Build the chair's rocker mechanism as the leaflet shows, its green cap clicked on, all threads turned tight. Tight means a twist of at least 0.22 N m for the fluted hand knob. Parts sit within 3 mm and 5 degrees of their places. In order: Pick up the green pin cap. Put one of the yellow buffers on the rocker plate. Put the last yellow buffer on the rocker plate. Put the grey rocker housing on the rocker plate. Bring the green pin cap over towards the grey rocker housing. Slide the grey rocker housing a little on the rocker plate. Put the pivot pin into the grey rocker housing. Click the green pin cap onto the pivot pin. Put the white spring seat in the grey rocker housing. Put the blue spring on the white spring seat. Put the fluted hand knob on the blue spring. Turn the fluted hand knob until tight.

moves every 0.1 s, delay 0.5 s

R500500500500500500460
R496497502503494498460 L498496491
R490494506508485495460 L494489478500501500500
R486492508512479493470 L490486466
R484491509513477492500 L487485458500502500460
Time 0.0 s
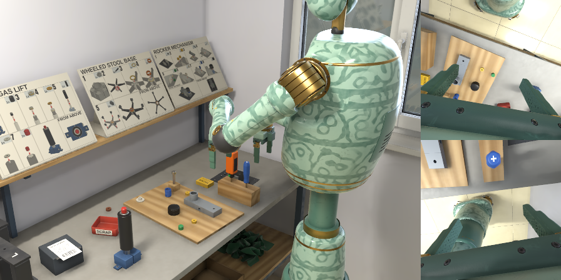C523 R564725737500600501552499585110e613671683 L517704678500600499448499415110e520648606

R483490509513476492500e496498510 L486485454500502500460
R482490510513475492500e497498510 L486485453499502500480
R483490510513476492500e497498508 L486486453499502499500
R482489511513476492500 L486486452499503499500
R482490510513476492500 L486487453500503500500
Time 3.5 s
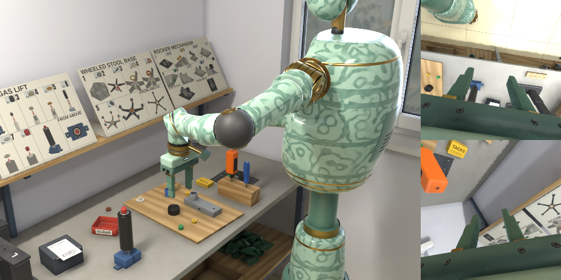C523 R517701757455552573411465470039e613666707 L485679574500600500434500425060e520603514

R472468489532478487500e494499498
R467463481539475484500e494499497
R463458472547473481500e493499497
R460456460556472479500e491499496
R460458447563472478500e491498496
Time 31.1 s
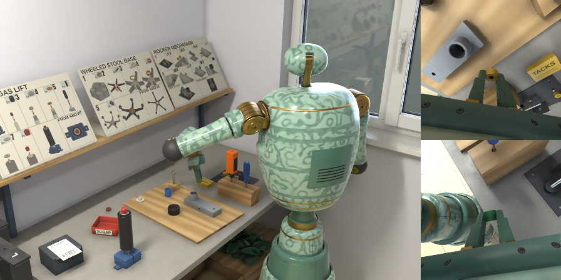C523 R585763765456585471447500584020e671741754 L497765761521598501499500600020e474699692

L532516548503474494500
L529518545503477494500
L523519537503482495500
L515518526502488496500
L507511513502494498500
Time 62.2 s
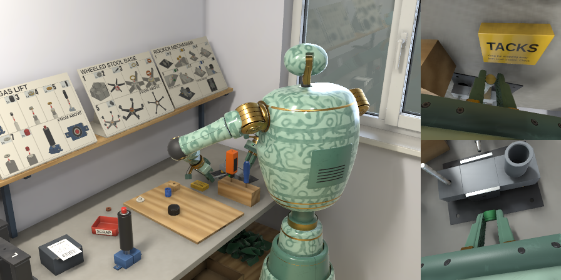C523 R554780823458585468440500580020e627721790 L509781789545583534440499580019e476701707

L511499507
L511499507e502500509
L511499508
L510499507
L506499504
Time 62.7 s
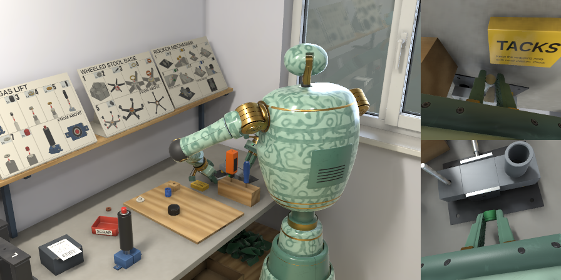C523 R554780823458585468440500580020e627721790 L514784790545582535439499579019e477704709

hold
hold
L501499499500500499500
hold
hold
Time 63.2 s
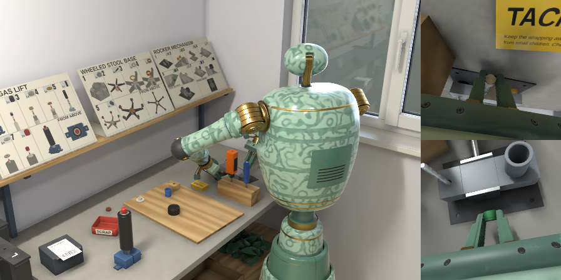C523 R554780823458585468440500580020e627720790 L519784794545582535439499579019e478704712

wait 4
L502499499
hold
hold
L509499505
L517499511
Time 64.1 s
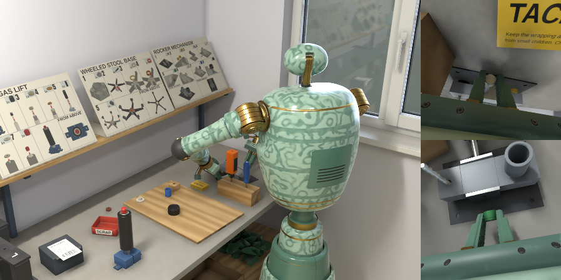C523 R554780823458585468440500580020e627720790 L519784794545582535439500579019e479705713

L519499513
L516499511
L513500508
L512500507
L511500506500501500500
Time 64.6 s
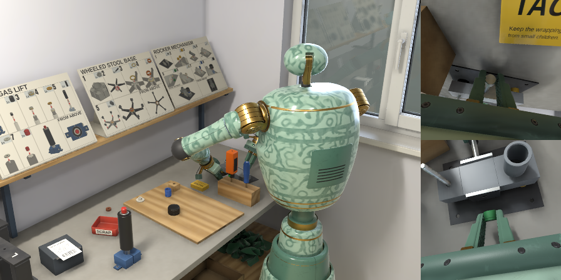C523 R554780823458585468440500580020e627720790 L521784796545582536439500579019e479705713

L510500506
L507500503
hold
hold
R498503495
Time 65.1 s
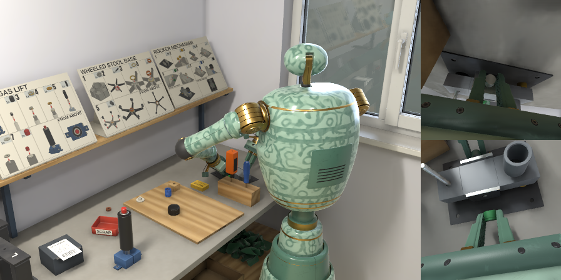C523 R554780823458585468440500580020e627720790 L528784801545582536439499579019e482707720

R495507491501500499500
R494506491
R494502493
R494500494
R495500495
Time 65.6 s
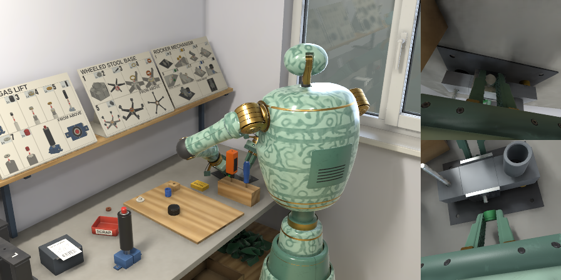C523 R554780823458585468440500580020e627720790 L530784803545582535439499579019e483708721

R497500497
hold
hold
hold
R498499498
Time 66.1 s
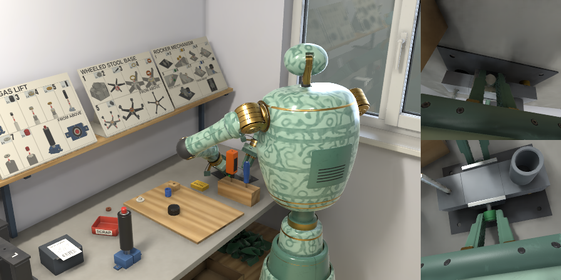C523 R551782819459586469440500580020e625721788 L530784803545582535439499579019e483708721

R496499497
R496499496 L503500500
R497499497 L505500501
R497499496 L506500502
R496499496
L507500503
hold
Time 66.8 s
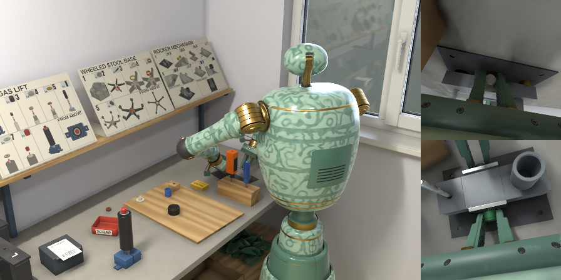C523 R549782818459586469440500580020e624721787 L530784803545582535439499579019e483708721

hold
R498499498 L504500501
R500499499 L502500499
R502499501 L501500498
R503500502 L500500497
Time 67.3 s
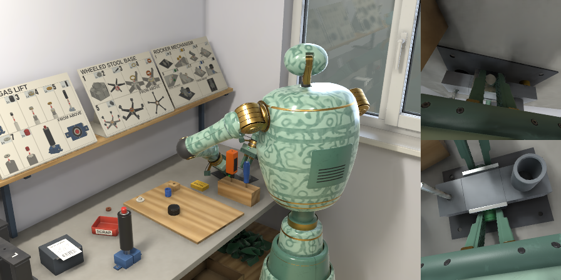C523 R549782818459586469440500580020e624721787 L530784803544583535439499579019e484708722

hold
hold
R502499501500501499516 L501500498500500500513
R502498501 L500499498
R509491506501502499500 L492492493
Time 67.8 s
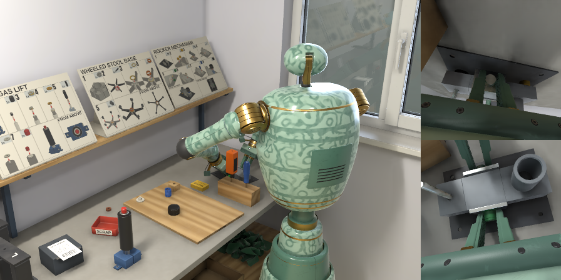C523 R549782817459585468439500580020e624721787 L530784803545582535439499579019e483708721

R517485509501504499500 L481486487499499500500
R526482503501511498500 L470485481497495501500
R531481492501520496504 L463487477496492501500
R533482483501527495500 L459489476495491501500
R532484479501531496500e538527466 L455490475495489502508
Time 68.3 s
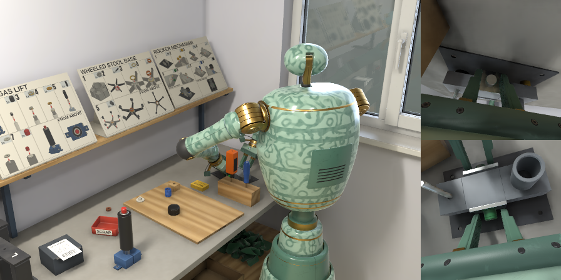C523 R551780819459586469441500580036e626722787 L529782801545582536439499579032e482707720

R530486477500532498500e533523461 L455492475495487502500
R530487476500532500500e529519457 L454493475494486502500
R531489473500532502500e528517451 L454493475494485502500
R531492472500531503500 L455494475495485502500
R526498476500524503500 L455495476495485502500
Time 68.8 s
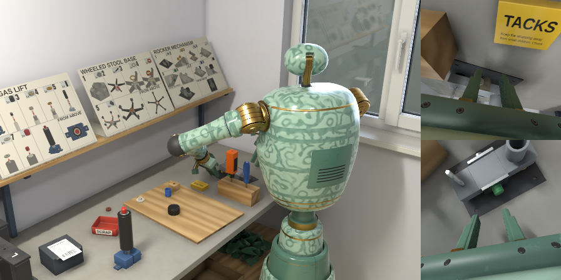C523 R565771815456589487470500596040e642732780 L511776791539585535429503571034e475699709

R519504481500517503500 L453494476495483503500
R510505490500509502500 L453495476496483503500
R504502496 L453496475497483502500
L453496475498484502500
L454496476498485502500
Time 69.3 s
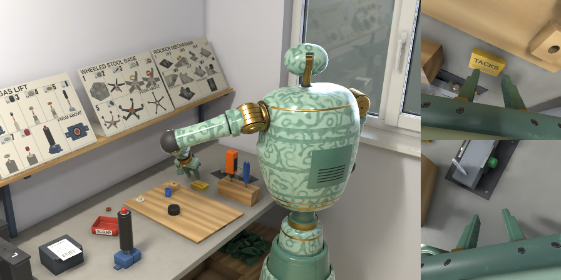C523 R582765801454588514528499596040e658743755 L486772777526590536412506548040e470689695

L453497476498485502500
L453498476499485502500
L454500476500486502500
L456502476500488502500
L463505480500491502500
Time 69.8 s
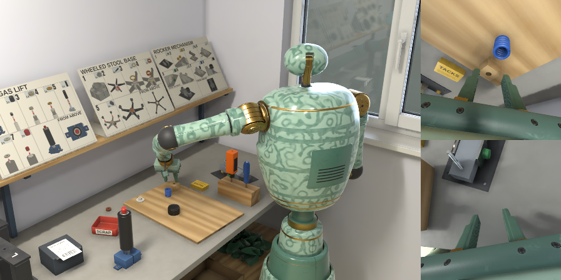C523 R585766798454586520539500592040e664743745 L460770764510593536402504518040e469681685

L473508486500494502500
L485507492500496501500
hold
R501500500
hold
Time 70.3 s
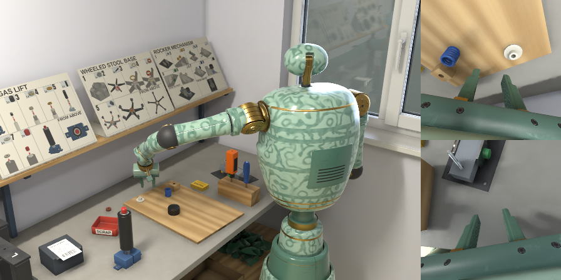C523 R585766798454587519539500592040e664743745 L435770751498593536400501493040e469678681

hold
hold
hold
L500500501
hold
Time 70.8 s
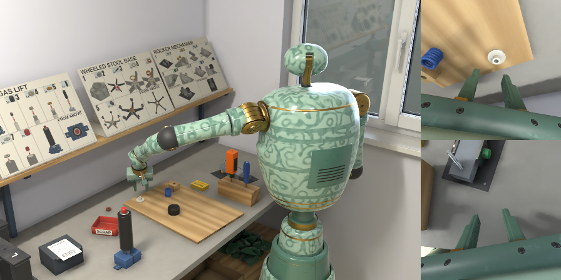C523 R585767798454587519539500592040e664743745 L429772748496593536401500488040e469680682

L500499500
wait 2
L497511499e500504507
L494521498501500500500
L495523499
L499521499
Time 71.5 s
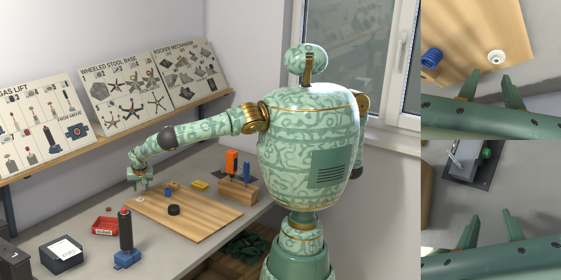C523 R585767798454587519539500592040e664743745 L429772748496593536401500488040e469680682

L500512500501499501500
L500504500
hold
L500500500
L500500500500500500468
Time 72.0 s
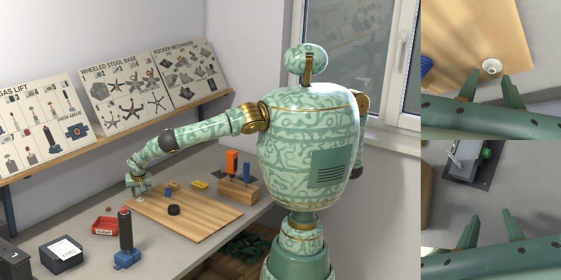C523 R585767798454587519539500592040e664743745 L427780747496593537401500488040e469684686

hold
hold
hold
hold
hold
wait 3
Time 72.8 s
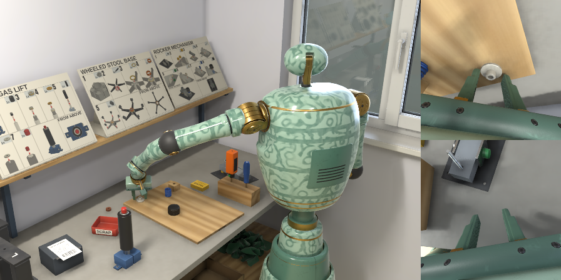C523 R585767798454587519539500592040e664743745 L427783748495593537401500488040e470686687

hold
L504490501499502501500
L510481504498505501500
L523478509496511503500
L538481516494518504500
L547483520493524505500
L551485521492528506500
L551486521492530505500
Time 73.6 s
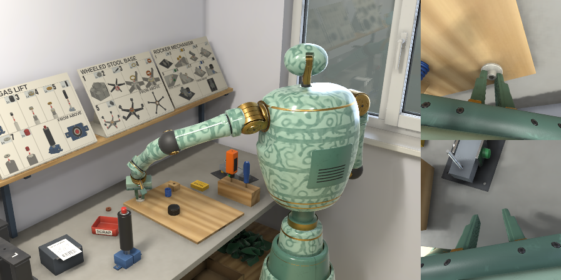C523 R585767798454587519539500592040e664743745 L428780748495593537401498490015e469683685

L549488521492530504500
L548490520492531504500
L546491519492532503500
L545491518492532501500e499506526
L545491518493532500500
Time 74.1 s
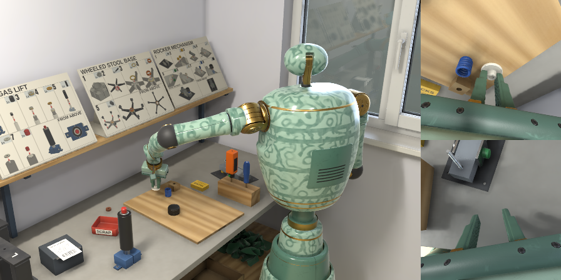C523 R585767798454587519539500592040e664743745 L448771756498596528404491525015e469679684

L543492518494532500500
L544493517494532499500
L544492518495532498500
L544492518495531497500
L543493517495530495500
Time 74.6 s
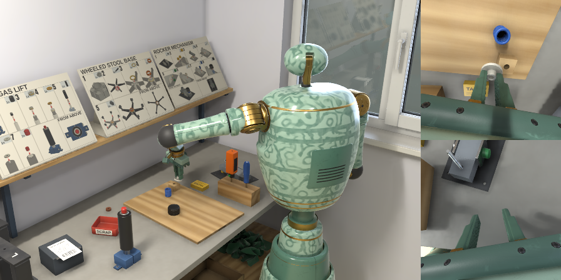C523 R585767798454587519539500592040e664743745 L476765768505599511439494579015e468683697

L545493518496531494500
L546494519497531494500
L547494519497531493500
L549494520497530492500
L552494522498530491500
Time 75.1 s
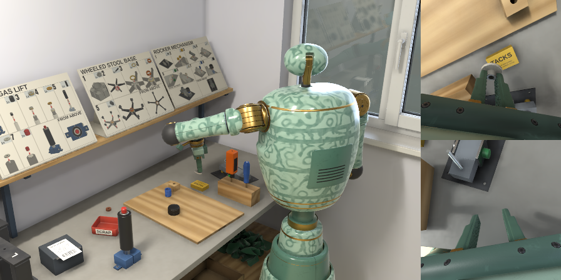C523 R585767798454587519539500592040e664743745 L500761778511599496496505600015e472688716

L552496522499527491500
L549499520499523491500
L540503516500518493500
L528506512500512495500
L514504506500506497500
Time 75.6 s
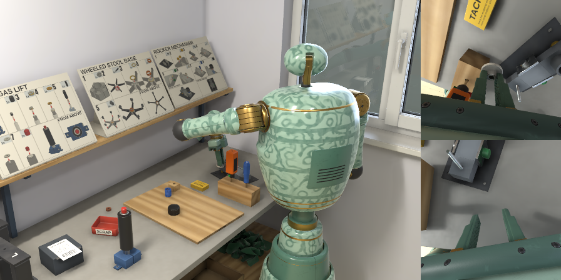C523 R585767798454587519539500592040e664743745 L523758787517597482548508587015e481692734

hold
L500500500
hold
L501501500
L502505499
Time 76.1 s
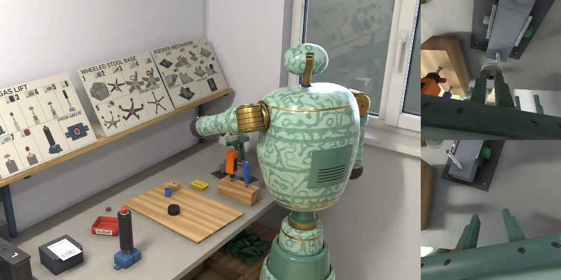C523 R585767798454587519539500592040e664743745 L546759797521593471579501561015e498696752

L503509498499500500500
L502510499
L501509500
L500506500
hold
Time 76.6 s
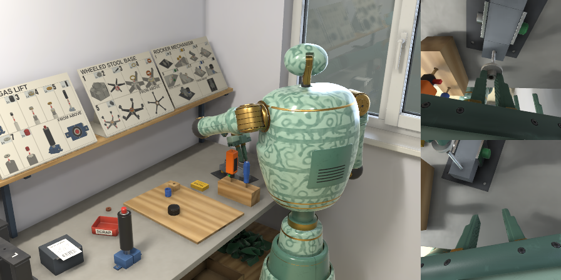C523 R585767798454587519539500592040e664743745 L548760798522593471580500560015e499697752

hold
hold
L500511500
L500521500
L499523500
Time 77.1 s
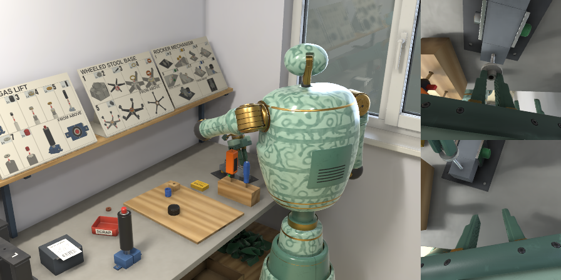C523 R585767798454587519539500592040e664743745 L549764797522593470580500560015e501700752

L499519500
L499514500
L500509501
L500505500
hold
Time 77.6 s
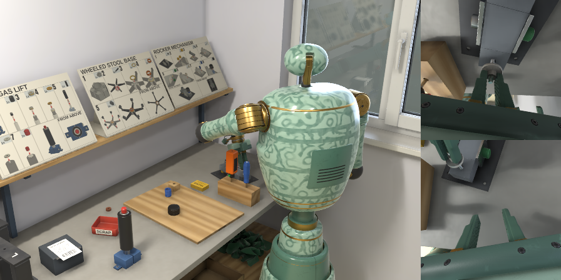C523 R585767798454587519539500592040e664743745 L549770797522593470580500560015e502702752

hold
L499502500499500500515
hold
hold
hold
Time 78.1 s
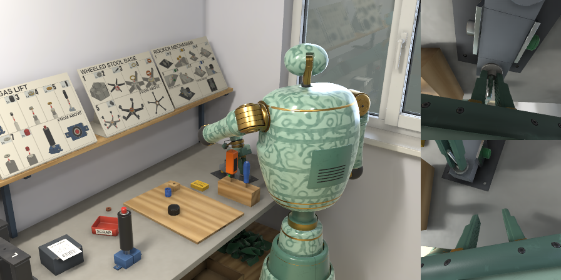C523 R585767798454586519539500592040e664743745 L549775797522593470580500560015e505705751

L500492499501499501500
L500476499501498501500
L495462498500496502500
L488455494500493504500
L479456490501490505500
